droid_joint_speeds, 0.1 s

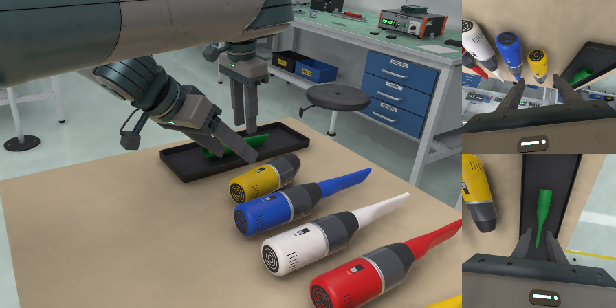R joints 92 28 -108 57 -86 73 -115, 803 -312 75, 11 -7 -99, 58 81 0, 40. L joints 85 -16 -102 84 -141 62 -82, 593 -361 111, 56 -46 -69, 41 88 -25, 76. Torso joints 686. Camera -35 -584 466, 83 30 -47, 36 -93 4

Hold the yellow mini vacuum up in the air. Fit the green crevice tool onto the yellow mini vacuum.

[0.00, 0.00, 0.00, 0.00, 0.00, 0.00, 0.00, 0.69, 0.00, 0.00, 0.00, 0.00, 0.00, 0.00, 0.00, 0.40, 0.000]
